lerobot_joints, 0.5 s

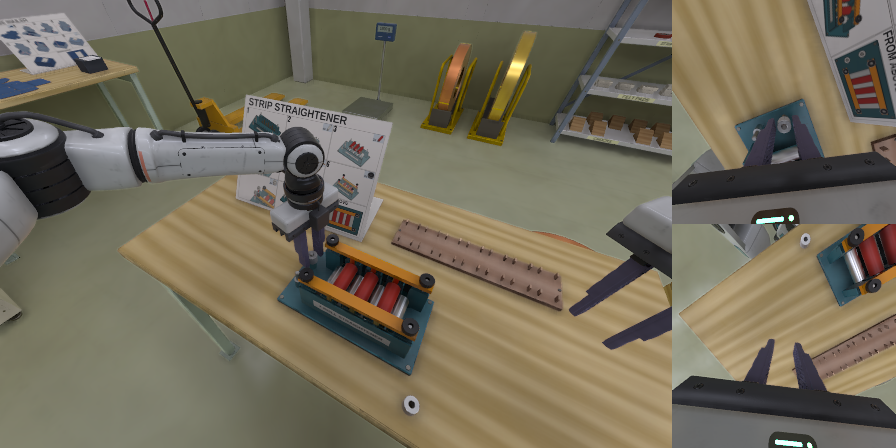R joints 88 79 -74 129 99 -101 114, 330 -330 179, 0 0 -100, 90 44 0, 36. L joints 90 23 -101 86 91 -79 -66, 498 97 53, 0 0 -100, 79 -61 0, 32. Torso joints 347. Base. Camera 150 8 518, 70 7 -72, 10 -100 0
{"right_j1.pos": 88.3, "right_j2.pos": 79.4, "right_j3.pos": -73.7, "right_j4.pos": 128.6, "right_j5.pos": 99.0, "right_j6.pos": -101.4, "right_j7.pos": 113.9, "right_grip.pos": 28, "left_j1.pos": 90.4, "left_j2.pos": 23.5, "left_j3.pos": -101.3, "left_j4.pos": 85.6, "left_j5.pos": 91.1, "left_j6.pos": -79.0, "left_j7.pos": -65.6, "left_grip.pos": 25, "t1.pos": 347.1, "forward.pos": 0.0, "left.pos": 0.0, "turn_left.pos": 0.0}

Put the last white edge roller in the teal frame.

{"right_j1.pos": 86.3, "right_j2.pos": 68.0, "right_j3.pos": -75.0, "right_j4.pos": 135.5, "right_j5.pos": 97.2, "right_j6.pos": -99.0, "right_j7.pos": 113.2, "right_grip.pos": 28, "left_j1.pos": 97.8, "left_j2.pos": 26.0, "left_j3.pos": -98.1, "left_j4.pos": 88.6, "left_j5.pos": 97.1, "left_j6.pos": -85.6, "left_j7.pos": -65.7, "left_grip.pos": 25, "t1.pos": 346.8, "forward.pos": 0.1, "left.pos": 0.0, "turn_left.pos": 0.0}
